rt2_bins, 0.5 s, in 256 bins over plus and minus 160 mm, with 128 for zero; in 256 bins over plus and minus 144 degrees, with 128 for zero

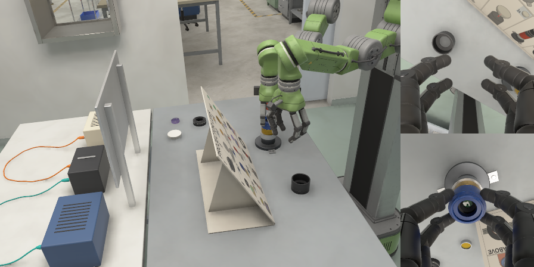R 504 124 953, 0 0 -100, 44 90 0, 32, tips 19 -24 146, 18 24 146, -18 24 146, -18 -25 146. L 540 339 1032, -1 -1 -100, 43 -90 0, 42, tips 18 29 147, 18 -29 147, -18 -29 146, -18 29 147. Base. Camera 983 1182 1625, -17 -83 -53, -96 25 -8

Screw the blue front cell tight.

0 128 128 128 128 128 110 220 128 128 128 128 128 128 128 128 128 128 128 128 128 128 128 128 128 128 170 128 128 128 128 128 128 128 128 128 128 128 128 128 128 128
